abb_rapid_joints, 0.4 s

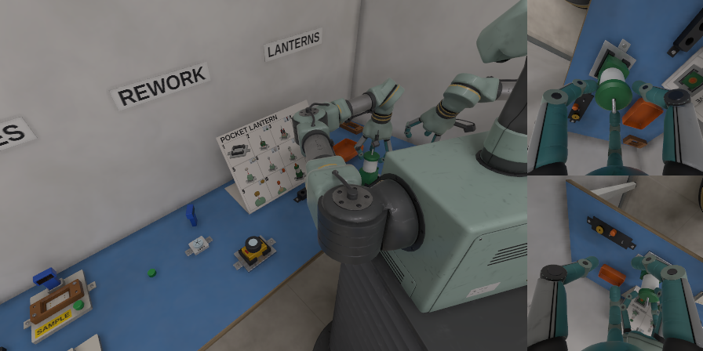R joints 88 59 -83 134 -150 110 108, 466 -271 192, 46 -5 -89, -29 93 -21, 55, tips 0 -36 147, 30 18 147, -31 17 147. L joints 85 -5 -85 75 -139 113 129, 504 -121 135, 10 -1 -100, 6 100 0, 57, tips 0 37 147, 33 -19 147, -30 -18 146. Torso joints 359. Base. Camera -207 374 717, 77 -10 -63, -21 -97 -10
T_ROB_R: MoveAbsJ [87.9,59.4,-82.6,134.5,-150.0,110.0,108.1], vmax, fine, tool0;
T_ROB_R: g_MoveTo 54.6;
T_ROB_R: Set_thumb [0.0,-35.8,146.8];
T_ROB_R: Set_index [30.2,17.6,146.5];
T_ROB_R: Set_middle [-30.6,17.3,146.5];
T_ROB_L: MoveAbsJ [85.3,-5.4,-84.9,75.2,-138.8,113.1,129.1], vmax, fine, tool0;
T_ROB_L: g_MoveTo 57.2;
T_ROB_L: Set_thumb [0.0,36.6,146.7];
T_ROB_L: Set_index [32.9,-18.7,147.0];
T_ROB_L: Set_middle [-30.4,-18.1,146.1];
Set_torso [358.8];
Set_base [0.0,0.0,0.0];

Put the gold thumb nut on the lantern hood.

T_ROB_R: MoveAbsJ [87.8,59.1,-82.9,132.8,-149.2,109.5,106.5], vmax, fine, tool0;
T_ROB_R: g_MoveTo 55.0;
T_ROB_R: Set_index [30.5,17.7,146.6];
T_ROB_R: Set_middle [-30.9,17.4,146.6];
T_ROB_L: MoveAbsJ [85.9,-5.3,-84.7,75.5,-138.4,113.6,128.9], vmax, fine, tool0;
T_ROB_L: g_MoveTo 64.8;
T_ROB_L: Set_thumb [0.0,39.9,146.7];
T_ROB_L: Set_index [34.9,-19.7,147.0];
T_ROB_L: Set_middle [-34.5,-19.9,146.1];
